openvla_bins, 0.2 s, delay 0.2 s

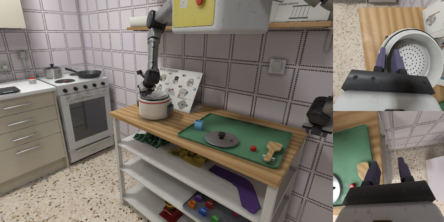R 616 79 845, 45 47 76, 77 23 -59, 45. L -148 -114 1314, -38 45 80, 84 -20 51, 18. Base. Camera 1372, 0 -94 -35

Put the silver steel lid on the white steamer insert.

128 128 128 128 128 128 123 128 111 121 128 128 128 108 128 128 128
